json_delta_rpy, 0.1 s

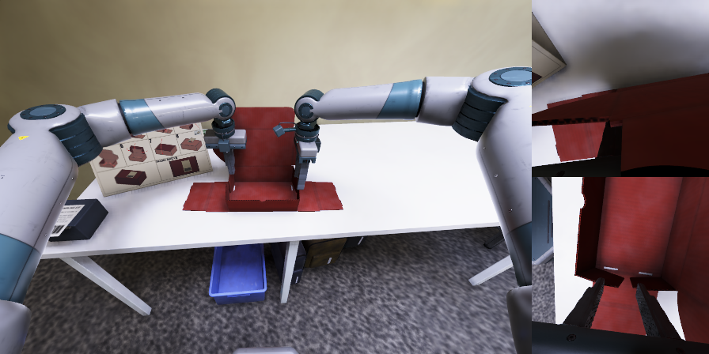R 637 -130 97, -1 1 -100, 100 -1 -1, 55. L 707 114 89, 10 0 -99, -4 -100 0, 0. Base. Head -1 41. Camera 134 -3 545, 76 -2 -65, -2 -100 0

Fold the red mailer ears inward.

{"right": {"position": {"x": 1.8, "y": 0.1, "z": -1.7}}}
